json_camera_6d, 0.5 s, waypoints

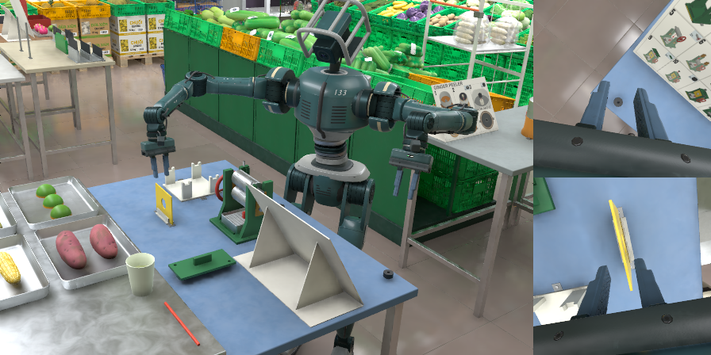R -376 -15 2102, 7 96 26, -84 19 -51, 30. L 387 46 1668, -23 97 1, -88 -21 43, 31. Base. Camera 1861, 3 -92 -40
{"right": {"position": [-0.376, -0.015, 2.102], "rotation": [0.537, 0.184, -0.823, -0.841, 0.193, -0.506], "gripper": 0.030}, "left": {"position": [0.387, 0.046, 1.668], "rotation": [-0.416, -0.089, -0.905, -0.881, -0.207, 0.426], "gripper": 0.031}, "base": [0.000, 0.000, 0.000]}

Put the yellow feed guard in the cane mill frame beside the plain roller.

{"right": {"position": [-0.372, 0.040, 2.114], "rotation": [0.537, 0.184, -0.823, -0.841, 0.192, -0.506], "gripper": 0.030}, "left": {"position": [0.387, 0.046, 1.668], "rotation": [-0.416, -0.089, -0.905, -0.881, -0.207, 0.426], "gripper": 0.031}, "base": [0.000, 0.000, 0.000]}
